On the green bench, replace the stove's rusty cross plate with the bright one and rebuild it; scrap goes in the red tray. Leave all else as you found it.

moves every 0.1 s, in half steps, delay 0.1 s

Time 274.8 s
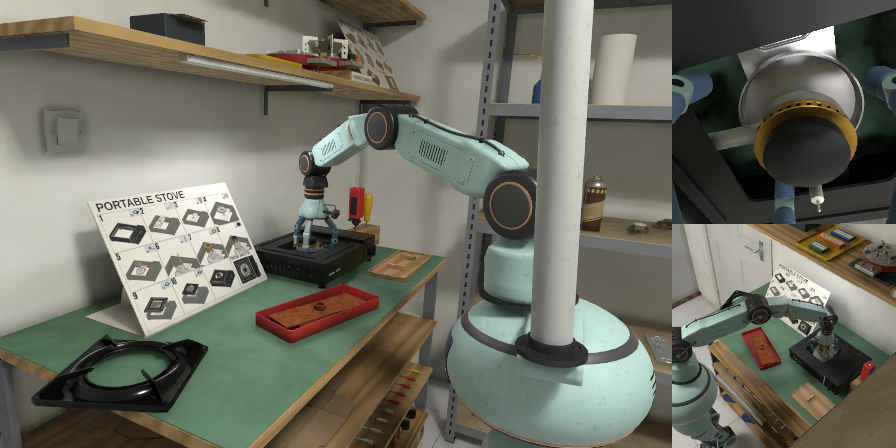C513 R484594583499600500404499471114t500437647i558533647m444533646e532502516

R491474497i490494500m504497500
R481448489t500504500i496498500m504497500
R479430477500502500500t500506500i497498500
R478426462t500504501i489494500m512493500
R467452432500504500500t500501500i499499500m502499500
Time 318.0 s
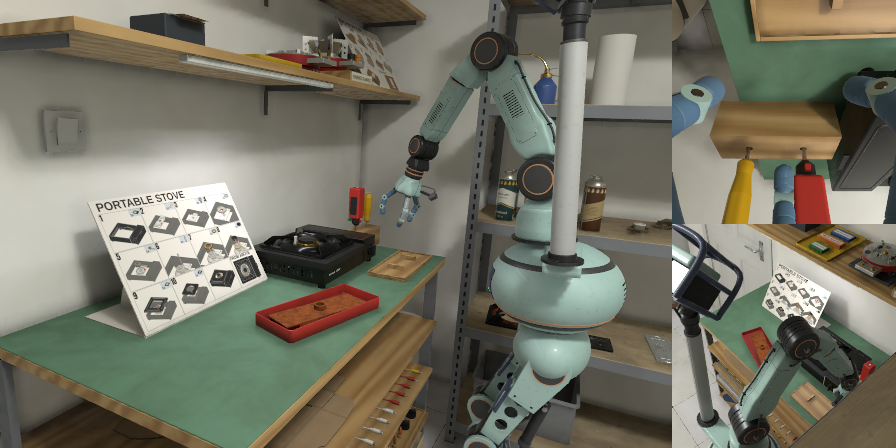C513 R555578632475596514416486448099t500442647i550529647m450529647e607449584

hold
hold
hold
Rt500501500
hold
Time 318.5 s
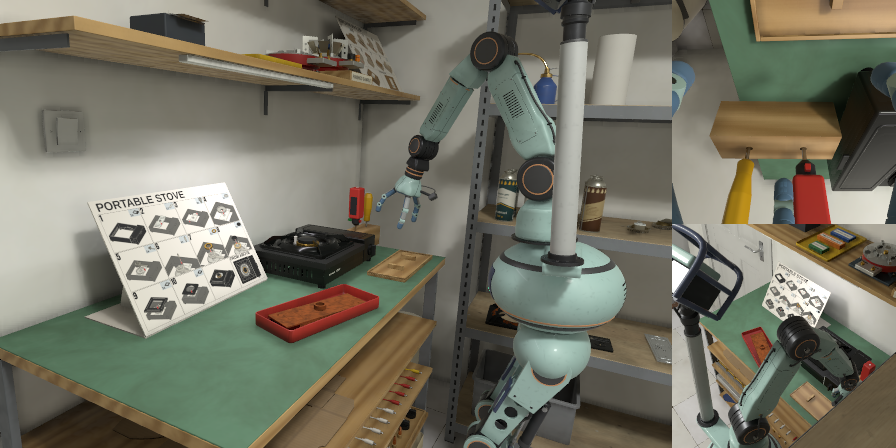C513 R555578632475596514416486448134t500424647i564537647m435537647e607449584

R490510509
R476528525
R464542534
R461542537
R457538535
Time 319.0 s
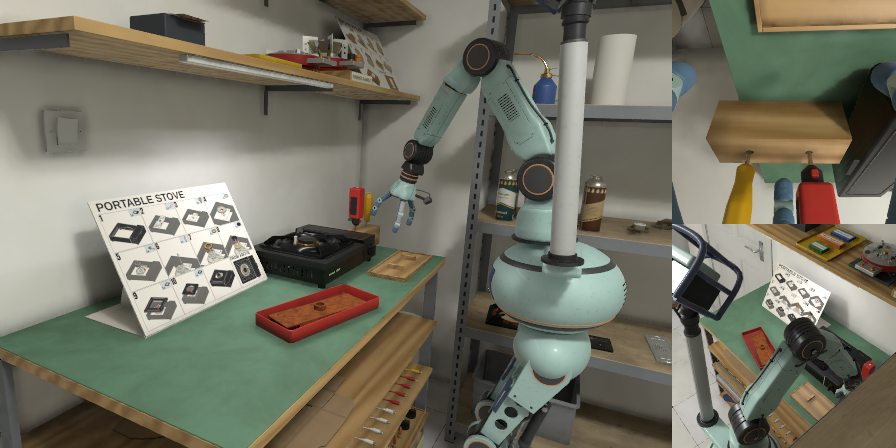C513 R550584636475596514416486448133t500425647i564537647m435537647e602454589

R456528533503500503500
R453522529
R451516529502500505500
R452516527502500505500
R454516526502500505500
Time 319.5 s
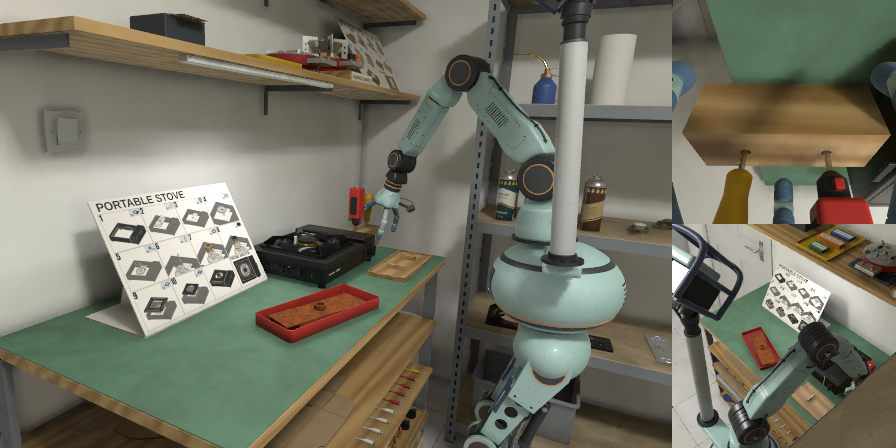C513 R536592646473595515416484448133t500425647i564537647m435537647e591465598

R465520519
R481526510
R495530502501502503500
R500530500
R500522500502500501500
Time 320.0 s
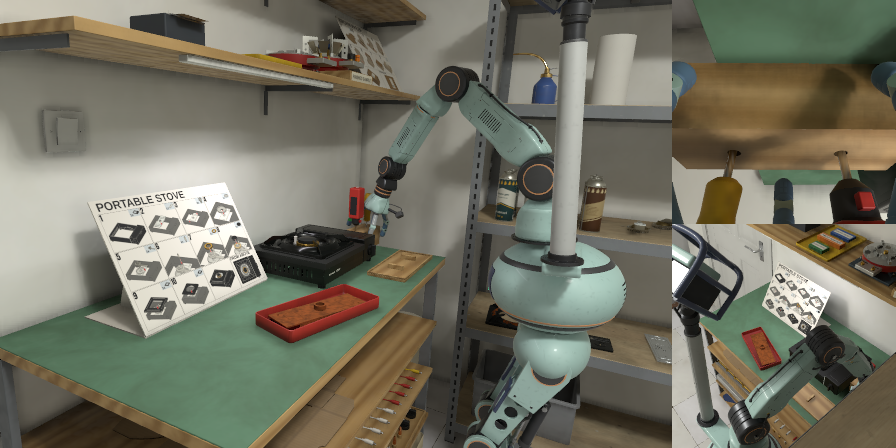C513 R530598650471594516416483448133t500425647i564537647m435537647e587471601

R500510500
hold
R500500500
Rt500501500m501500500
R497500501499500502500t500509500i494496500m506497500
